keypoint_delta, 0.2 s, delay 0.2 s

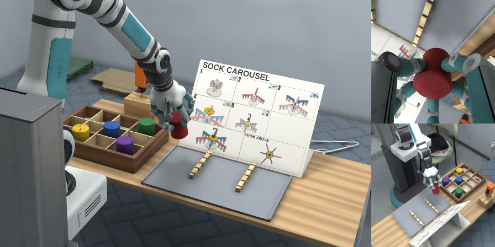R 16 747 1491, 28 88 38, -65 -12 75, 49, tips 0 -32 146, 31 -10 147, 19 26 146, -19 27 147, -31 -10 147. Camera 1257, 3 46 89, 100 -6 0

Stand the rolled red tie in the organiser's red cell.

R435501556476499531483500496t500508497i487503494m492490495r508489495l513504495
